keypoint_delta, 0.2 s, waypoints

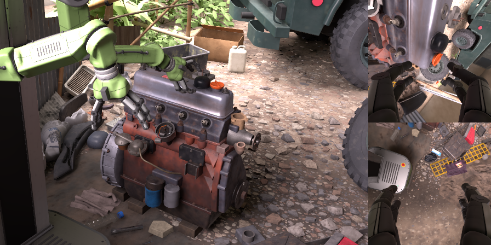R -140 596 1171, 21 97 14, 96 -18 -22, 126, tips 18 -74 147, 18 74 147, -18 74 147, -18 -74 147. L 71 699 1774, 62 57 54, 19 -77 60, 71, tips 18 43 147, 18 -44 146, -18 -44 146, -18 44 146. Camera 872, 2 45 89, 100 -5 0

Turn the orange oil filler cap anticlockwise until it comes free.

R500516499 L500500500501496502499503497t500500500i500500500m500499500r500501500
